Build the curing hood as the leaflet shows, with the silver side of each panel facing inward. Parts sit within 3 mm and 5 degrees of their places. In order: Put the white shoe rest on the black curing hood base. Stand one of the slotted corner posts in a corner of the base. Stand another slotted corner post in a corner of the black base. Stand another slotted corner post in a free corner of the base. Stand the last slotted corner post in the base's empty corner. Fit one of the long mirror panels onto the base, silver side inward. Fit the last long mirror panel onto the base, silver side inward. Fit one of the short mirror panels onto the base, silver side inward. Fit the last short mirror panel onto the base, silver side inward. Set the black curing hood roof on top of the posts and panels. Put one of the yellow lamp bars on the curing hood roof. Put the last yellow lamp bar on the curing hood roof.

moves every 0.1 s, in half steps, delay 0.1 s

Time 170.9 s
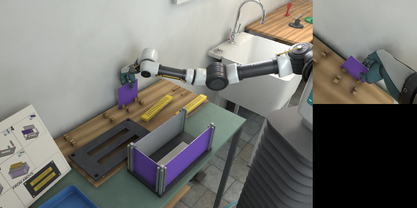C536 R476691545495600503417494556021t515529624i521564626m504564625r488565622l472567609e577651511

hold
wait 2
Rt500505500i500494500m500496500r500495500l500495500
hold
Ri500494499m500496500r500495500l500495500
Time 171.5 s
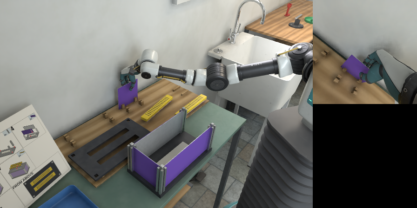C536 R476692545495600503417494556019t516529624i521563626m504563625r488564622l472566609e577652511

Rt499504500i500494499m500496500r500495500l500495500
Rt499504500i500495500m500496500r500495500l500495500
Rm500496500r500495500l500495500
Rt500504500i500496500m500496500r500495500l500494500
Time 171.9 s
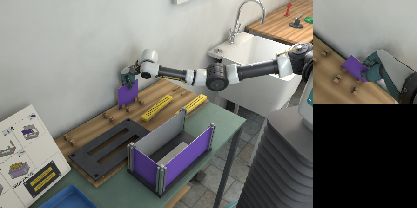C536 R476692545495600503417494556007t515535624i521555625m504558625r488557622l472559609e577652511

Rt500505500i500496500m500496500r500495500
Rt501500500i500499500m500496500
Rt500503499i500497499m500501500r500496500l501497500
Rt501509497i500494497m500500499
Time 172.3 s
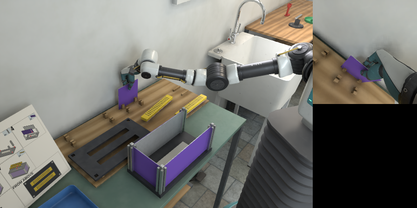C536 R476691545495600503417494556002t515537625i521554626m504553625r488551622l472553609e577652511

Rt501515495i500492497m500499499
R504492498t501515495i499492497r500497499
R504484498i499491497m500498499r500497498l500499500
R504472498i499490496m500498499r500496498
